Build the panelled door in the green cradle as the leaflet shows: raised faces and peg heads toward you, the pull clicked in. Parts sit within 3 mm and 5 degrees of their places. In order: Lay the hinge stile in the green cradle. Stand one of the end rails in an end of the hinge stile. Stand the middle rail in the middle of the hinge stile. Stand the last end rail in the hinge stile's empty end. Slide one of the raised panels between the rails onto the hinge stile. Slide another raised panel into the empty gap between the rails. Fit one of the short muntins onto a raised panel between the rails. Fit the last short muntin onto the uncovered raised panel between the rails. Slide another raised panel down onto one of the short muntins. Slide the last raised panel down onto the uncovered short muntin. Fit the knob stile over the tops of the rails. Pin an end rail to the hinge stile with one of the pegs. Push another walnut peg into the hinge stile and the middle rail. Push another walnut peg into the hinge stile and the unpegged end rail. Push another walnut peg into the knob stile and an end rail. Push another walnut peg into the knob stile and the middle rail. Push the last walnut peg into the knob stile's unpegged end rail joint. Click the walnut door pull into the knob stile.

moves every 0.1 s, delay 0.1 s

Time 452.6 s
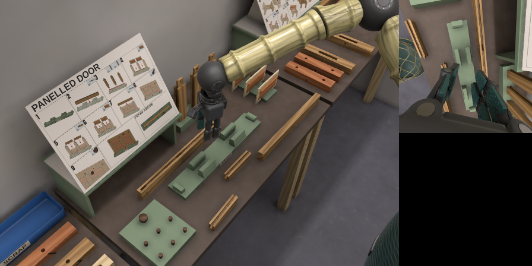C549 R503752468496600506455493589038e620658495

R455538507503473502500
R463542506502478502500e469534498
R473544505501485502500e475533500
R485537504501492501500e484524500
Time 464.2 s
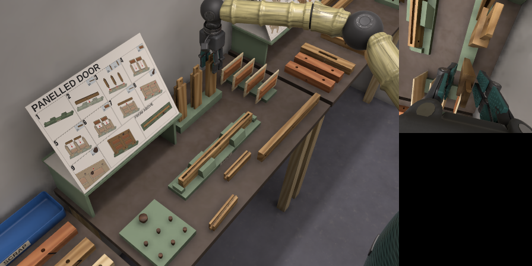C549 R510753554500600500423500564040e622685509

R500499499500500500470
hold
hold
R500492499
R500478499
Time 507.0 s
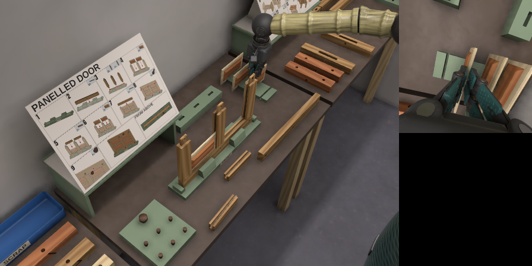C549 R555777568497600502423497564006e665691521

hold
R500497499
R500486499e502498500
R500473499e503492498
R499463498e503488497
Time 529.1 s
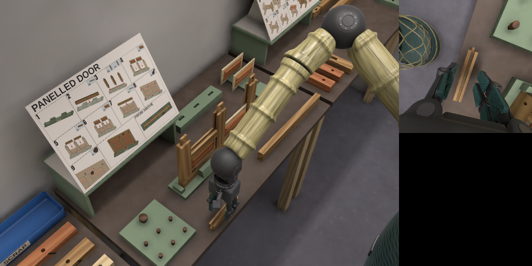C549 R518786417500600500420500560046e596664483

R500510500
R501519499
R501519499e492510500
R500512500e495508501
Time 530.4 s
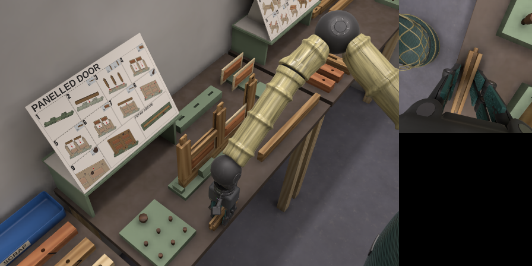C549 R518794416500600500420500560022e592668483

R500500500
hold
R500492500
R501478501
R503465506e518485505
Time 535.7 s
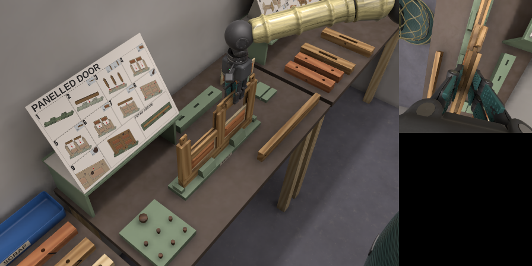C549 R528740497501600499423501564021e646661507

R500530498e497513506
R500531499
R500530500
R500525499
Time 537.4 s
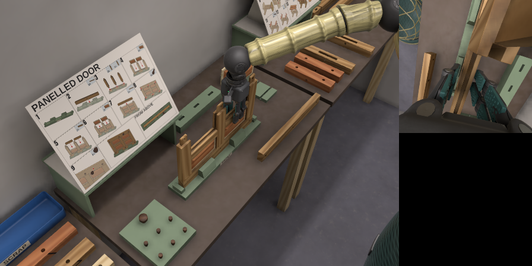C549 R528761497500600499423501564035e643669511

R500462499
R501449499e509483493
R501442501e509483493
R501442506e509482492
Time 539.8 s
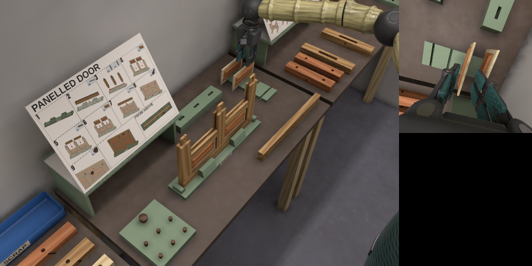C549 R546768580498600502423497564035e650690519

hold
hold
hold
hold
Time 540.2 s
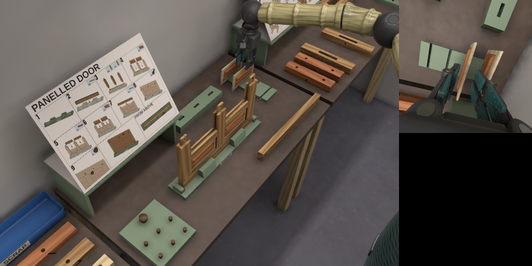C549 R545771580497600502423497564035e650691520

R500508499
R500515499
R500515500
R499509500
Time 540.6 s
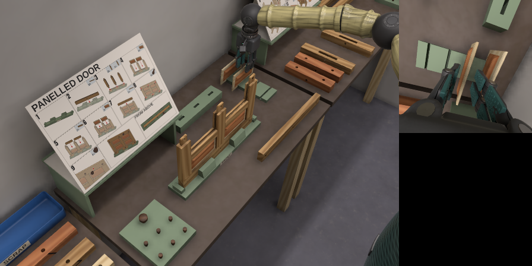C549 R545776580497600502423497564035e650693520

R499504499
hold
R500500499
hold
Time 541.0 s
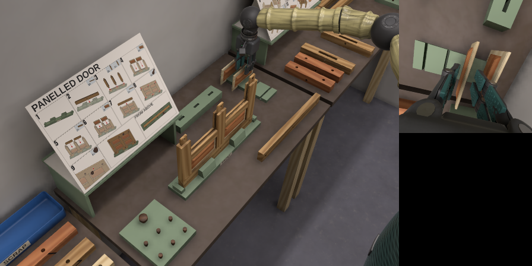C549 R545777580497600502423497564035e649693520

hold
hold
hold
R500500499500500500466
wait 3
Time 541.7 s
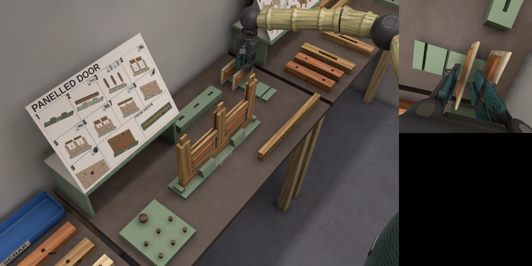C549 R545777580497600502423497564011e649693520

hold
hold
R500496499
R500484499
R499470498
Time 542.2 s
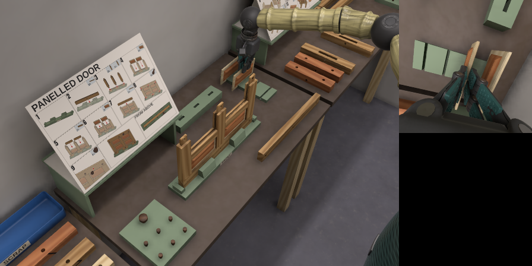C549 R545777580497600502423497564006e650692520

R496460494e501486497
R492458487500500499500e500484495
R485460476e496480493
R477464465e491478491
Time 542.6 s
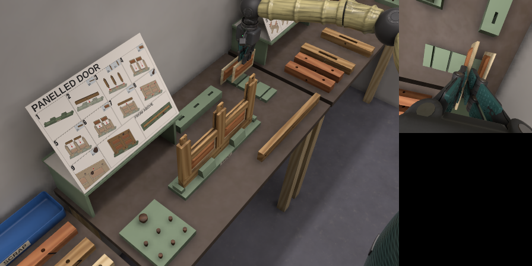C549 R543760576497600502423497564006e650685518

R472467456500500499500e487478490
R470470452501500498500e484481490
R470472451
R470473451
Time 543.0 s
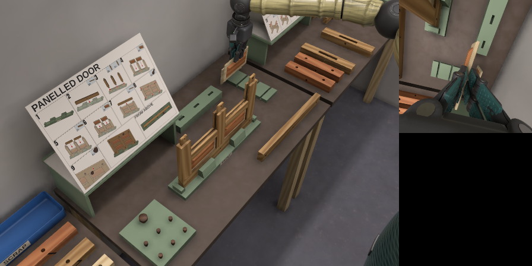C549 R533748560499600503423497564006e645678515

R471472450
R473472449500500499500e482481486
R476472448e482483487
R478473448500500499500e483481485
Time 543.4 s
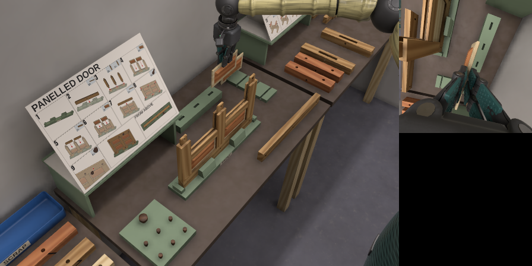C549 R520736538500600504423498564006e638668509

R480473446500500499500e484480484
R482474445e484480483
R483474444500500499500e485480482
R485475444e485481482
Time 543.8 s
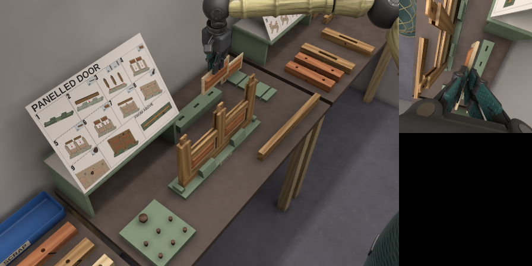C549 R512725515501600504423498564006e631660502

R487474444500500499500e486481481
R489474444e486481480
R489475443500500499500e485481479
R489476443500500499500e484482478
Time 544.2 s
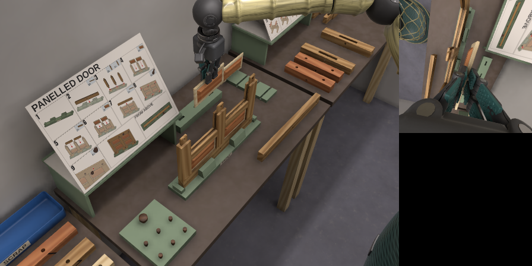C549 R506714490503600505423499564006e625651493

R489480444e484483478
R490486449500500499500e484487479
R494500467
R497514486
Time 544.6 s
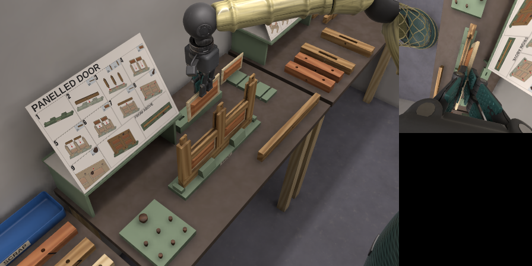C549 R501705464505600506423500564006e617643482

R499514497
R500507500
hold
hold
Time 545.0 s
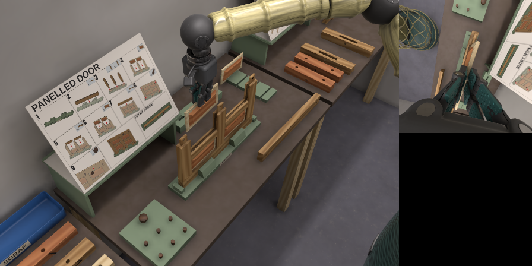C549 R501710463505600505423500564006e616644483

R500500500
hold
hold
hold
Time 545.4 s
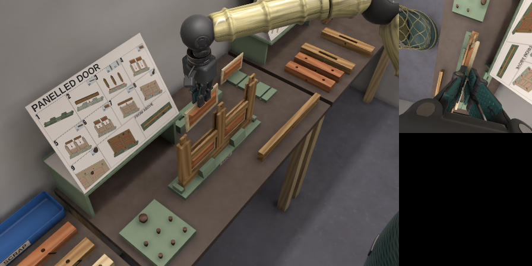C549 R501710463505600505423500564006e616644483

R500503500500499500500
R500507500
R500511500499500499500
R500513500
R500514500500500500500
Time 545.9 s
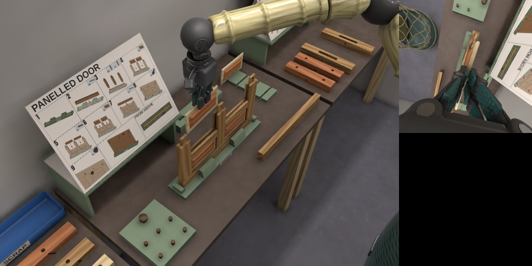C549 R501713463505600505423501563006e616645483

R500513500e499506505
R501511500
R500509500
R499506498
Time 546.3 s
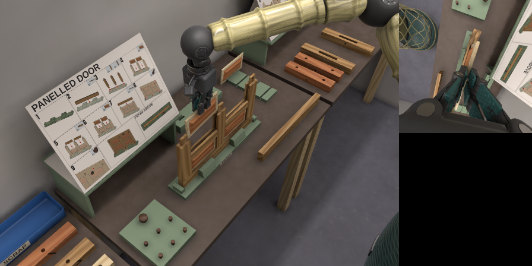C549 R501719463505600505423501563006e615648485

R498502497
R500501499499500501500
R502502501497500502500
R503503503496500503500
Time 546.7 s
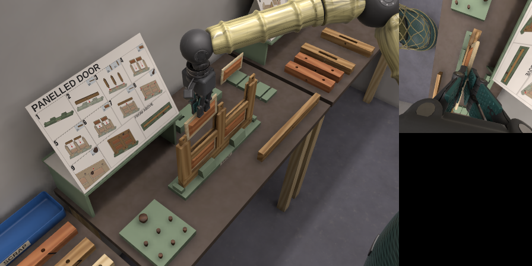C549 R500721462505600504423501563006e615648485

R502503503496500503500
R501502501
hold
hold
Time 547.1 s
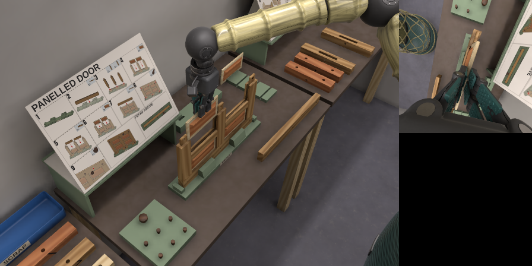C549 R501722464501600499423501563006e618650489

R500499500
R501501501
R501512501500500501500
R501524501e499510507
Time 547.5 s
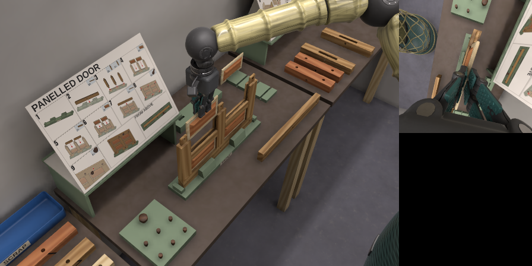C549 R501722464501600499423501563006e618650489

R501531501e497513508
R500531500e496511506
R500523500e496508504
R500514499
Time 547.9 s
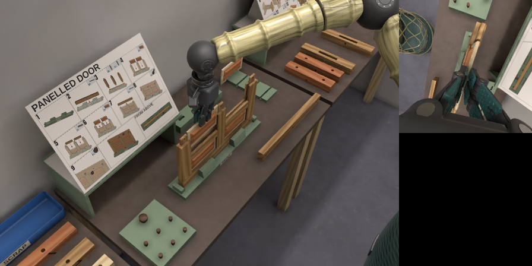C549 R501735464500600499423501563006e617655492

R501510499
R500508500
R500505500
hold
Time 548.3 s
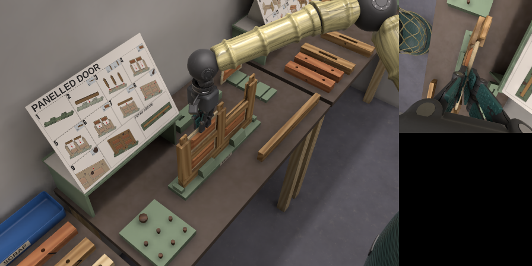C549 R502740464500600499423501563006e616656492

hold
hold
R500501500500500500528
hold
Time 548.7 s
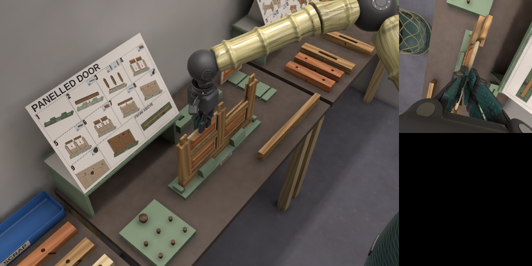C549 R502740464500600500423500563006e616656492

hold
hold
R500496500
R500485500
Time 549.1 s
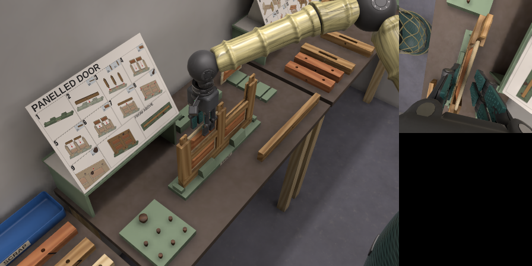C549 R502740464500600500423500563035e616656492

R500471501e505492497
R503459508e510490498
R506456519e515489500
R510473536e518497507
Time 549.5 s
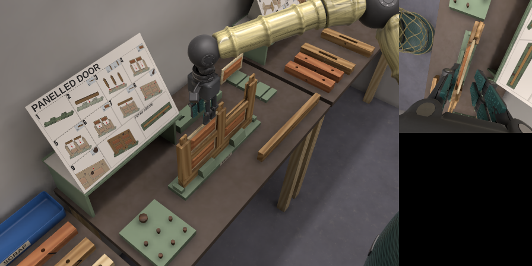C549 R503724468500600500423500563035e621652492

R513497549e519508515
R514514556e519515519
R514521556501500500500e517517519
R514523554e516518518
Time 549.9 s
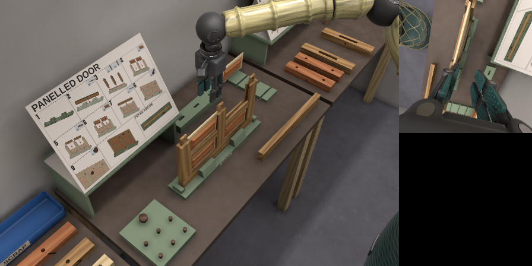C549 R508726488500600499423500563034e627655497

R514522553e515518517
R514522553e515518516
R514522554501500501500e513517514
R514522553e512518513
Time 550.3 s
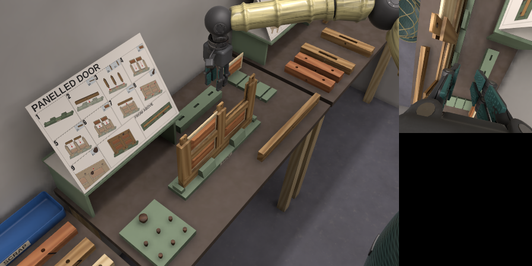C549 R514736512500600500423500563034e633663505

R514522553e510519512
R514522553e508519511
R514522553e506518510
R514522554e504519509
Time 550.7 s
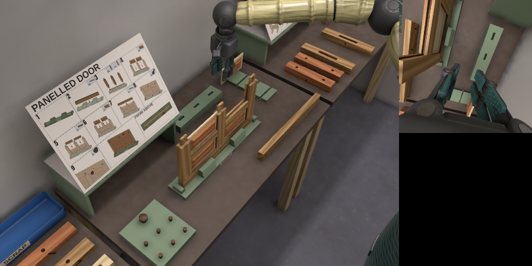C549 R520746536499600500422499563035e638672510

R514521554e501521509
R514522553502500501500
R514522553
R514521553
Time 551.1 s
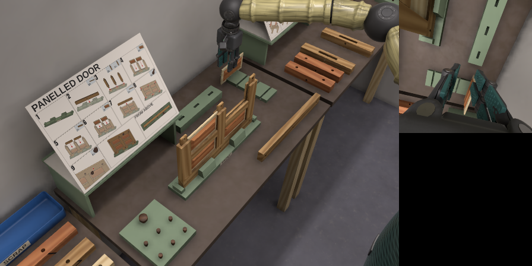C549 R526755559498600501422498563035e638681514

R513521553e491524505
R513521551e489526504
R512520546e487525502
R507518531
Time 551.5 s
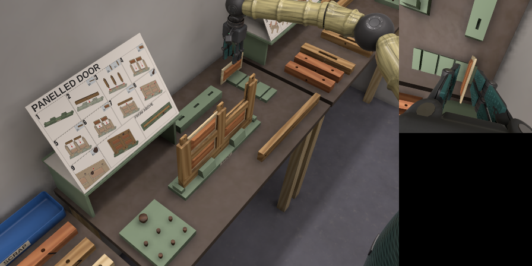C549 R532765582498600500422498563035e634691516

R503516515
R500509505
R499503501
hold
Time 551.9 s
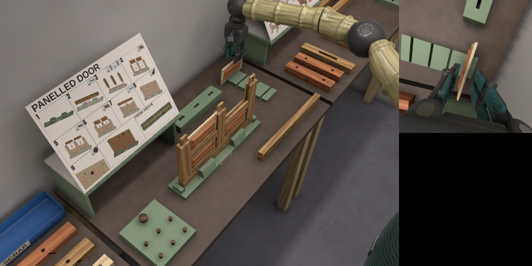C549 R534771589498600501422498563035e630697516

R499500499
hold
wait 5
R500499498
hold
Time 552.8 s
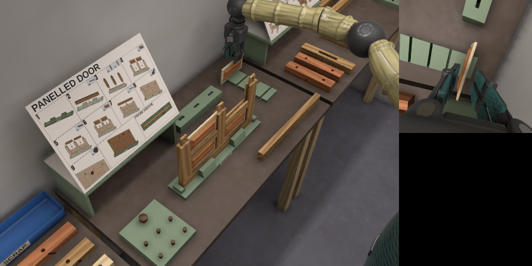C549 R534771589498600501422497563035e630697516

hold
hold
R500507499501501501500
R499514499
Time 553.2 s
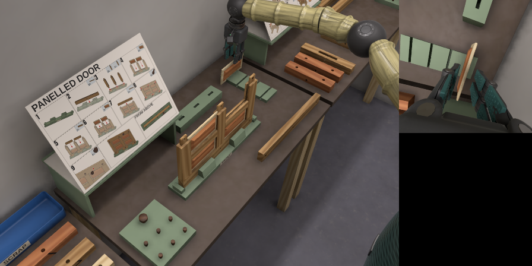C549 R534772589497600502423497564035e631697516

R500514500
R500509500
R500504499
R500501499
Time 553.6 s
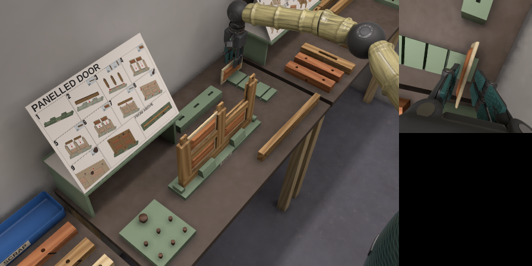C549 R534777589497600502423496564035e631699517

hold
hold
R500500499
hold
hold
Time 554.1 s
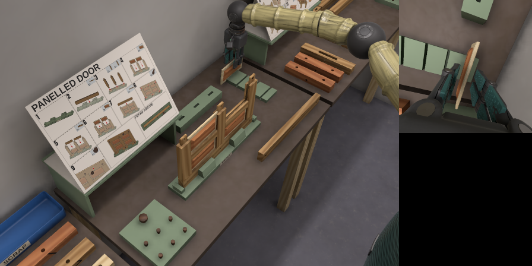C549 R534777589497600502423496564035e631699517

hold
R500499500500500500466
hold
hold
hold
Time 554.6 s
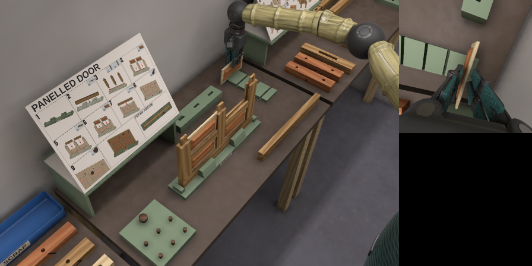C549 R534777589497600502423496564006e631699517

hold
hold
R500491499
R500477499
R500464497
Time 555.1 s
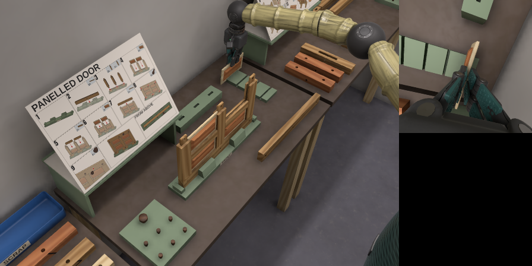C549 R534775589497600502423496564006e631697516

R499457495e504483497
R499455490e506482498
R499457484
R500458473499500500500
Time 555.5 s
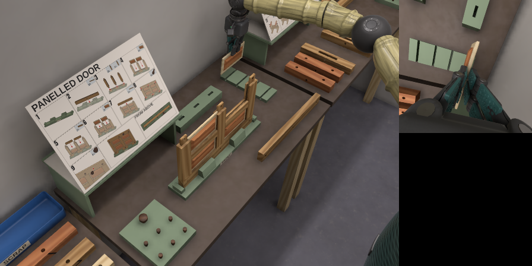C549 R533757586497600502423496564006e635688515

R499459460
R498461451498500500500
R498465446e521475496
R498468445498500500500e520479496
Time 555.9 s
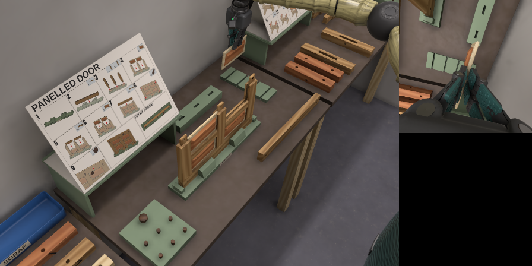C549 R533742572496600502423496564006e642678514

R498469444497500500500e516480495
R497469444e513480494
R497469444498500500500e511480493
R497469443498499500500e509480492
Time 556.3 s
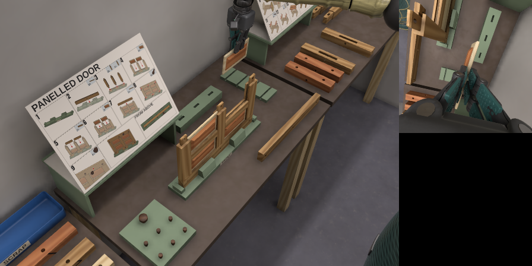C549 R532728548496600500423497564006e650669512

R498469444497500500500e507481491
R498469444497500500500e505481490
R497469444e503481490
R497470444498500500500e501481490
